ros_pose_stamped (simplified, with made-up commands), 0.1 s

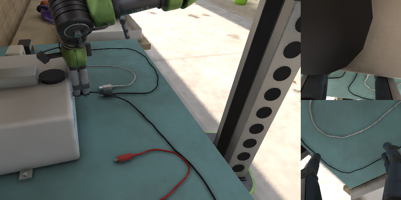R 532 40 136, 3 2 -100, 98 -17 2, 126, tips 0 -75 146, 12 74 147, -12 74 147. L 564 329 65, 0 0 -100, 42 -91 0, 11, tips 0 15 145, 12 -12 147, -12 -14 147. Base. Camera 378 843 412, -2 -81 -58, -100 -2 6
right_pose: {position: {x: 0.5315, y: 0.0399, z: 0.1364}, orientation: {x: 0.765, y: 0.643, z: 0.018, w: 0.002}}
right_gripper: {position: 0.1261}
right_thumb: {thumb_x: 0.0000, thumb_y: -0.0749, thumb_z: 0.1456}
right_index: {index_x: 0.0115, index_y: 0.0736, index_z: 0.1467}
right_middle: {middle_x: -0.0115, middle_y: 0.0736, middle_z: 0.1467}
left_pose: {position: {x: 0.5637, y: 0.3294, z: 0.0650}, orientation: {x: 0.976, y: 0.217, z: -0.002, w: 0.002}}
left_gripper: {position: 0.0106}
left_thumb: {thumb_x: 0.0000, thumb_y: 0.0148, thumb_z: 0.1446}
left_index: {index_x: 0.0115, index_y: -0.0120, index_z: 0.1466}
left_middle: {middle_x: -0.0115, middle_y: -0.0137, middle_z: 0.1472}
base: {forward: 0.0000, left: 0.0000, turn_left: 0.000}

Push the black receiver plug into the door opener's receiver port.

right_pose: {position: {x: 0.5318, y: 0.0398, z: 0.1363}, orientation: {x: 0.765, y: 0.643, z: 0.018, w: 0.002}}
left_pose: {position: {x: 0.5629, y: 0.3293, z: 0.0639}, orientation: {x: 0.976, y: 0.217, z: -0.003, w: 0.002}}
left_gripper: {position: 0.0208}
left_thumb: {thumb_x: 0.0000, thumb_y: 0.0198, thumb_z: 0.1446}
left_index: {index_x: 0.0115, index_y: -0.0200, index_z: 0.1465}
left_middle: {middle_x: -0.0115, middle_y: -0.0207, middle_z: 0.1472}
base: {forward: 0.0001, left: 0.0000, turn_left: 0.000}
